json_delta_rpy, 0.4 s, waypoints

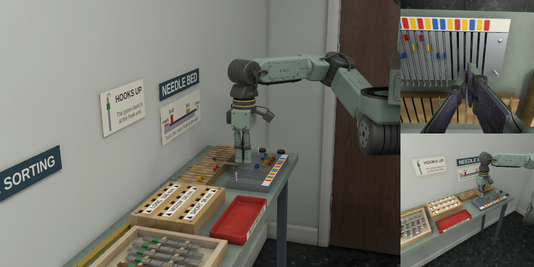R 600 -13 71, 1 0 -100, -2 100 0, 1. Base. Camera 220 1232 523, 37 -89 -28, -93 -37 -3

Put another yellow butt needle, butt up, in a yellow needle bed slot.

{"arm": {"position": {"x": -46.0, "y": -31.0, "z": -13.0}, "rotation": {"roll": 0.0, "pitch": 0.6, "yaw": 0.0}, "grip": 0.00}, "base": {"forward": 0.0, "left": 0.1, "turn_left": 0.0}}
